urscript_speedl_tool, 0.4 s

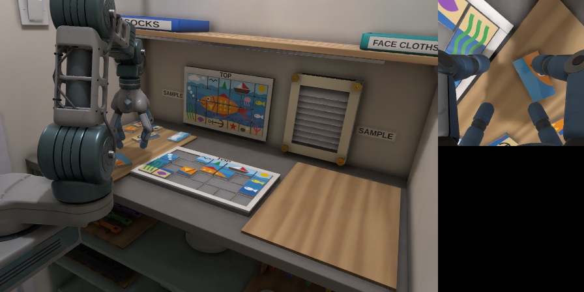R -245 363 923, 0 100 0, -82 0 57, 75, tips 0 -47 157, 47 0 157, 0 47 158, -47 0 157. Base. Camera 455, 2 37 93, 100 -6 0

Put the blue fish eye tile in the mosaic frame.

speedl(in_tool([0.026, 0.087, 0.084, 0.00, 0.00, -0.87]), a=5)
rq_move(121)
set_thumb([0.000, 0.000, 0.000])
set_index([0.000, 0.000, 0.000])
set_middle([0.000, 0.000, 0.000])
set_ring([0.000, 0.000, 0.000])
set_base([0.000, 0.000, 0.000])
